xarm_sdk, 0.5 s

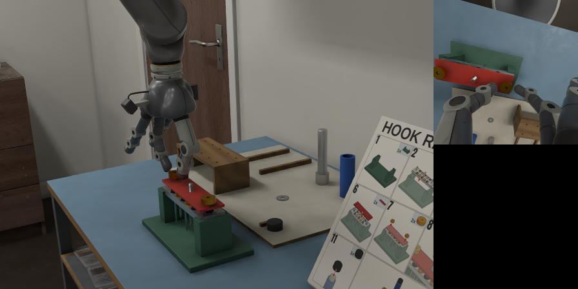R 492 -105 134, 0 0 -100, -9 100 0, 34, tips 0 -30 176, 30 124 157, 0 28 178, -30 125 157. Base. Camera -24 -1138 540, 49 82 -31, 85 -53 -5
arm.set_servo_cartesian([492.5, -105.1, 134.5, -179.9, 0.2, -174.7])
arm.set_gripper_position(191)
arm.move_thumb(0.0, -29.6, 175.9)
arm.move_index(30.3, 124.4, 157.3)
arm.move_middle(0.0, 27.9, 178.0)
arm.move_ring(-30.3, 124.7, 157.0)
base.move(0.0, 0.0, 0.0)

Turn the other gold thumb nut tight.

arm.set_servo_cartesian([492.5, -105.5, 126.2, -179.9, 0.2, -172.6])
arm.set_gripper_position(185)
arm.move_thumb(0.0, -27.3, 175.9)
arm.move_index(30.3, 124.5, 157.5)
arm.move_middle(0.0, 25.4, 178.0)
arm.move_ring(-30.3, 124.2, 157.9)
base.move(0.0, -0.1, 0.0)
